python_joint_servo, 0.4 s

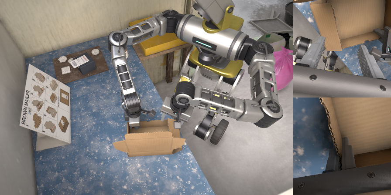R joints 94 24 -112 81 97 -70 -74, 500 -111 17, 0 0 -100, 77 63 0, 2. L joints 89 28 -75 94 -88 94 -99, 466 62 180, 5 -18 -98, 25 -95 19, 60. Torso joints 254. Base. Camera 887 305 975, -46 -40 -79, -60 80 -5
right.servo_j([1.639, 0.411, -1.959, 1.413, 1.698, -1.223, -1.288])
right.gripper.move(0.002)
left.servo_j([1.554, 0.491, -1.302, 1.638, -1.541, 1.641, -1.732])
left.gripper.move(0.060)
torso.move(0.254)
base.move(0.000, 0.000, 0.000)

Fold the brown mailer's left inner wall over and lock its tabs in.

right.servo_j([1.693, 0.520, -2.022, 1.622, 1.663, -1.180, -0.902])
right.gripper.move(0.000)
left.servo_j([1.553, 0.491, -1.303, 1.638, -1.542, 1.640, -1.731])
